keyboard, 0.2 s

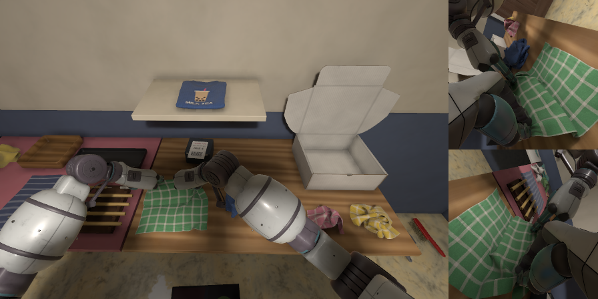R -123 632 478, 0 85 53, -100 1 0, 0, tips 20 51 153, 30 65 155, 6 59 154. L -275 631 479, -1 85 53, -100 -1 0, 0, tips 20 -45 154, 30 -62 155, 6 -60 154. Base. Head 0 43. Camera 1503, 0 68 73, 100 0 0

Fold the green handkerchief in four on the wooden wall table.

R> f1 w2 L> f1 w3
